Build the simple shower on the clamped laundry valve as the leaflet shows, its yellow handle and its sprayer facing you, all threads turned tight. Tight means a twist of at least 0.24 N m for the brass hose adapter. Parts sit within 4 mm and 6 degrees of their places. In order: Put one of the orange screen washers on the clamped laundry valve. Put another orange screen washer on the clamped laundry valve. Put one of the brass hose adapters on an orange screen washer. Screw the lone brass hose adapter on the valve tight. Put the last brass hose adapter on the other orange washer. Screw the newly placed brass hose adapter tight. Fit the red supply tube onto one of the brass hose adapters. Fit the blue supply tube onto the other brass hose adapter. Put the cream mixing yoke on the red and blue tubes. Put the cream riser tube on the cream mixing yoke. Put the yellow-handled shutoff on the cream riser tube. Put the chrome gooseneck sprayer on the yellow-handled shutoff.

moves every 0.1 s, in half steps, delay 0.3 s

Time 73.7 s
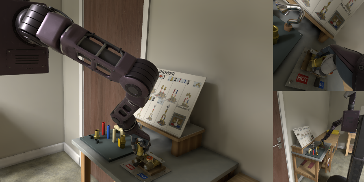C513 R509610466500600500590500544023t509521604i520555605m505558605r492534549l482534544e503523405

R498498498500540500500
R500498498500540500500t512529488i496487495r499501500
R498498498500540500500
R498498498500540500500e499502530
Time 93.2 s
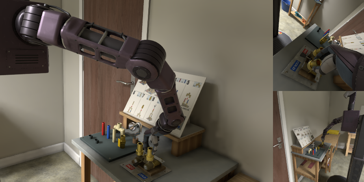C513 R519603454501600499450501586017t511523604i520552606m505553605r492534551l482533546e507510402

R498500500500608498500r500501498e498492488
R498500500500608498500e491516480
R496500497500608500500e483542477
R496500497500608500500
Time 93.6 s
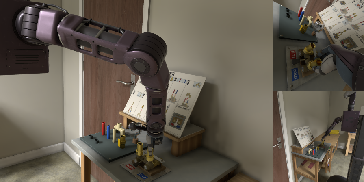C513 R519603454500600500521500598016t512523604i521552606m505552605r492534549l482534544e505506393

R496500497500608500500m500492497r500501499l500501500
R496500497498608498500e501538543
R496500499498608498500e505534559
R496500499500608498500e505528570
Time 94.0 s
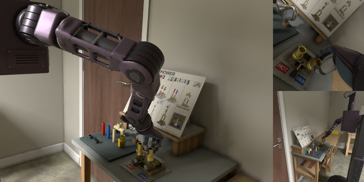C513 R519603454500600500581500558016t512523604i521552606m505552605r492535548l482534543e503511391

R494502501500608500500e509512586
R494502501500606500500i497487495r499501500e517478614
R496500501498606498500e515462624
R498498502498606498500e507462612
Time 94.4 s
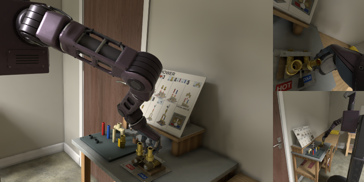C513 R519603454500600500599500489016t512523604i521552606m505552605r492536547l482535543e504518401

R498498502498592498500e498480579
R496498501500556500500
hold
hold
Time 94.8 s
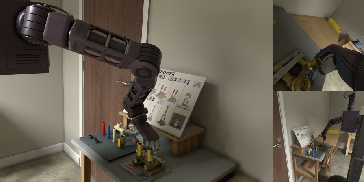C513 R519603454500600500568500427016t513524604i521552606m505552605r491536547l482535543e507513422

hold
Rt502510497i498492497m500495498
R498498502500494500500t500502500i500499500m500499500
R498498502500480500500t500498500i500502500m500502500
R498498502500462500500t500496500i500504500m500504500e505486495
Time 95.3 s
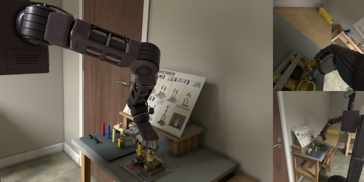C513 R519603454500600500555500417016t513523604i521552606m505552605r491536547l482535543e506512427

R498500500500432500500t500493499i500510499m500508499r500499501l500499501
R498500500500404500500t500494500i500509499m500509500r500500503l500500502
R498500500500390500500t500498500i499505499m501506500r500499504l500498504e506500420
R496498499500386500500m501502500l500499502e499516389
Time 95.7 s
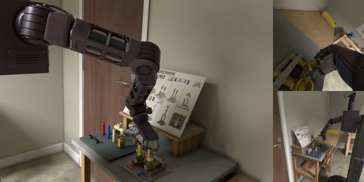C513 R519603454500600500565500424021t513521604i522555606m504554605r491536547l482535543e507511426

R498498498500386500500i499499500r501498504l501498503e490522371
R498498500502386500500r500499504l501499503e481516374
R500498500502386500500r500499503e477506387
R500498500500384500500r500500502
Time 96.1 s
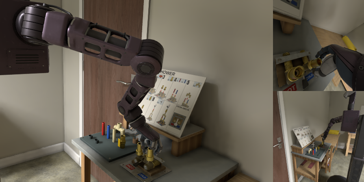C513 R519603454500600499599500483033t512517604i521563605m505562605r491535551l481533546e508510413

R502498500500384500500l500500501
R502498500500384500500i499500500
R502498502502386500500
R502498502502386500500
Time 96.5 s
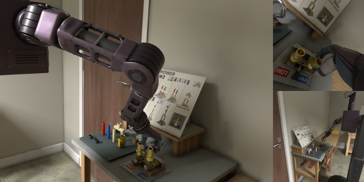C513 R518603454500600499582501557032t513517604i521562605m506562605r492534555l482532549e504511393

R500498502500386502500
R500498502500386502500e511508548
R497498504500386502500e503528545
R496500499498386502500e499542548
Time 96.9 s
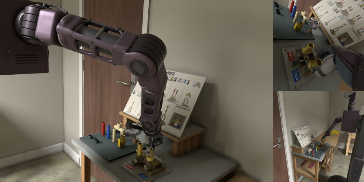C513 R519603454501600500527500596032t513517604i520562605m506562605r492534555l482532550e505506393

R496500497498384500500
R496498499498392500500
R496498501498428502500
hold
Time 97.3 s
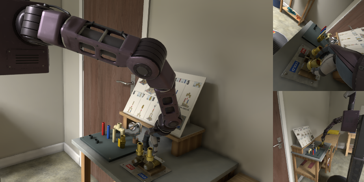C513 R519603454501600500443500582032t513517604i520562605m506562605r492534555l482532550e507510402

hold
R496498499500500500500
hold
hold
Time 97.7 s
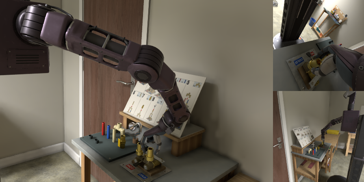C513 R519603454500600499410501544032t513517604i520562605m506562605r492534555l482532550e507514413

Rt500505500i500496500m500496500
hold
Ri500496500m500496500
Rt500504500i500496500m500496500
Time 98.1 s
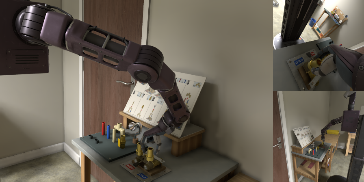C513 R519603453500600499410500544032t513517604i520562605m506562605r492534555l482532550e507514413

Ri500496500m500496500
Rt500499500i500496500m500496500
Ri500496500m500496500
Rt500503500i500499500m500499500
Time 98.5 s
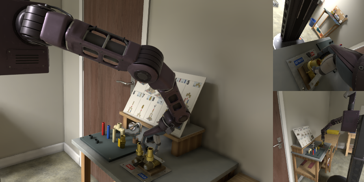C513 R519603454500600499410500544023t513522604i520557605m505557605r492534555l482532550e507514413

Rt501511498i500497499m500497499r500500499l500501499
Rt501517495i499494498m499494497r500500497l501500498
R498500500500522500500t502518494i499492497m499492496
R498500502500562500500t502518494i499490497m499491496l501500498
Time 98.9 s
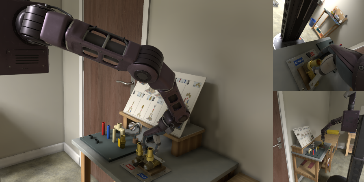C513 R519603454500600499410500544020t513521605i520554605m506554605r492534555l482532550e507514413

R497498504500594498500t502517495r500500498l501500498
R496498501502606498500m500492497r500500498
R498498502502608498500r500500498l500500498e495474430
R498498502502608500500
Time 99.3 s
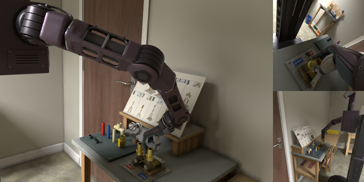C513 R519603454500600499419501558017t512524604i520554605m505553604r492534553l483533548e507513409

R498498502502608500500t504518494r500500498l500500498
R498498502502608500500
R498498502502610498500e498496490
R497498504500608498500r500501498l500501499e491518482
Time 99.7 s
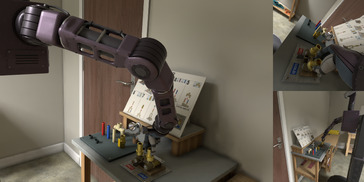C513 R519603454500600499478501597017t511524604i521553605m505553604r492534550l482533545e506508396

R498498502498606498500e485540481
R498498500498608500500
R498500500500608500500
R498500502500608498500e499542544
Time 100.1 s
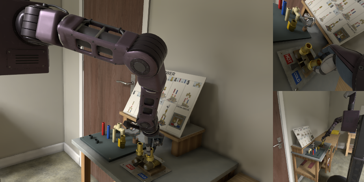C513 R519603454500600501541499591017t511524604i521552605m505553605r492534549l482533544e505507392

R496498501500608498500t505517495r499501499l500501500e505532561
R496498501500608498500
R495500503500608500500e510508591
R495500503498608500500e520472622
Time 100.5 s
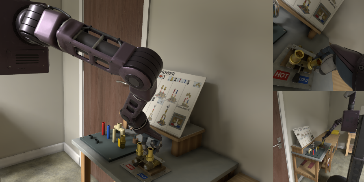C513 R519603454500600500595500532017t512524604i521553605m505553605r492535548l482534543e503515395

R497498504498608500500t502516495i497489496m500492497r500501500l500501499e517456628
R499498504498608498500e505464612
R497498504500586498500e497482572
R497498504500548500500
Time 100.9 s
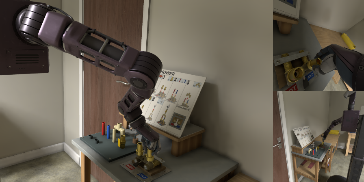C513 R519603454500600501592501460016t514525604i521555605m505553605r491535547l482535543e506517412

R498498502
hold
hold
Rt500509498i499495499m500496499
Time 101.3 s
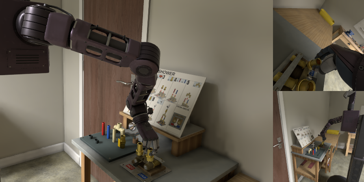C513 R519603454501600500558500418017t514525604i520554605m505553605r491536547l482536542e506512427

R498498502500494498500t501500500i500499500m500499500
R498498502500480500500t500498500i500502500m500502500
R498498502500462500500t500496500i500504500m500504500
R498498502500432500500t500493500i500507500m500507500r500500501l500499501e508478487
R498498500500406500500t499494500m500507500r500500503l501497503e510480463
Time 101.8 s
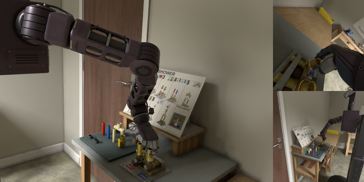C513 R519603454500600500555500417018t513524604i520555605m505554605r491536547l482536542e506512427

R496500499500390500500t499497500i500503500m500504500r500499503l500499503e508498424
R496500499500386500500r500498506l501499505e501516391
R498500498500386500500e491520375
R498498498500384500500r500500503l500499503e481516372
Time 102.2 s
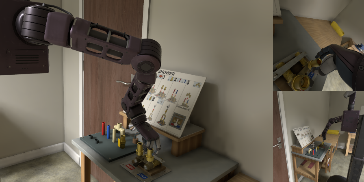C513 R519603454500600500585500447031t513518605i520561605m505560605r491536548l482534543e508509424

R500498500500384500500r500500502e477506385
R500498500500386500500l500500502
R502498500502386500500
R502498500502386500500
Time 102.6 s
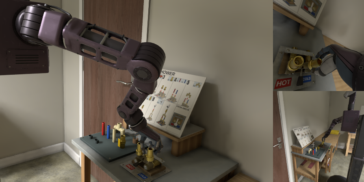C513 R518603454500600499598501522032t513517605i520562605m505562605r492534554l482533548e506512402

R502500500502384500500
R500498502500384500500
R500498502500386500500
R500496502500386502500e509508544
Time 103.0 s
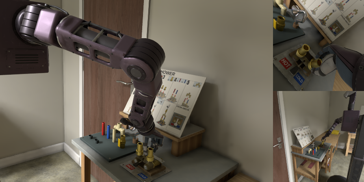C513 R518603454500600499554500584032t513517605i520562605m505562605r492534555l482533550e504508391

R500498502500386502500
R498500500498386502500e500538555
R496500499498386500500
R496500499498394500500
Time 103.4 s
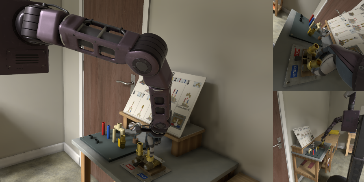C513 R519603454501600501478500598032t513517605i520562605m505562605r492534555l482533550e506506397

R496498501498430502500
R495498503498470502500
hold
R496498499500500500500
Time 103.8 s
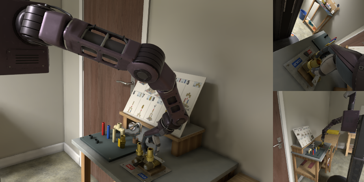C513 R519603454501600500417501556032t513517605i520562605m505562605r492534555l482533550e507513410

hold
Rt500505500i500495500m500495500
hold
Rt500505500i500495500m500495500
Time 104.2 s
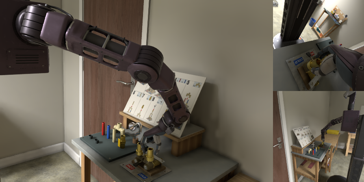C513 R519603454500600500410500544032t513517605i520562605m505562605r492534555l482533550e507514414

Rt500505500i500494500m500495500
Rt500500499i500495500m500495500
Rt500499500i500494500m500495500
Ri500499500m500495500
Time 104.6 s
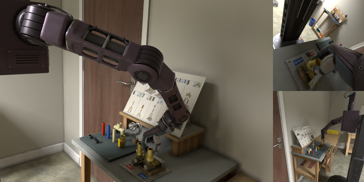C513 R519603454500600500410500544024t513521605i520557605m505557605r492534555l482533550e507514414

Rt500503499i499497499m500499499
Rt501511497i499495498m500497498r500500499l500500499
Rt502517495i499491497m500494497r500500497l501500498
R498500498500522500500t501513497i499493498m500495498
